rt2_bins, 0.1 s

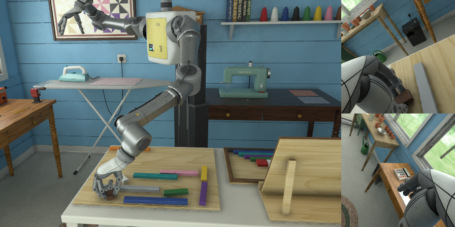R 496 -329 548, 0 0 -100, 100 0 0, 104, tips 9 -10 133, 25 112 135, 7 113 135, -11 113 131. L 666 572 27, 0 0 -100, -93 36 0, 19, tips 16 -33 134, 26 -68 135, 7 -67 136, -11 -43 69. Base. Camera 948 1423 604, -51 -80 -31, -84 54 -2

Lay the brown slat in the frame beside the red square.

0 128 128 128 128 128 128 0 128 128 128 128 128 128 128 128 128 128 128 128 126 129 135 128 129 127 246 128 128 128 128 128 128 128 128 128 128 128 128 128 128 128
